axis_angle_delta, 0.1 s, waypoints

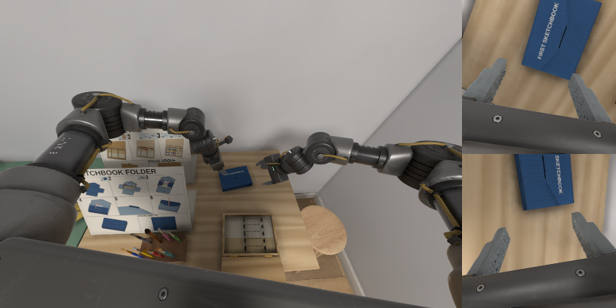R 528 -76 911, 24 45 -86, 81 40 44, 80. L 547 114 922, 27 -21 -94, -89 -44 -15, 80. Base. Camera 127 10 1503, 64 9 -76, 13 -99 0

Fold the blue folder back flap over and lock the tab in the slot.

done
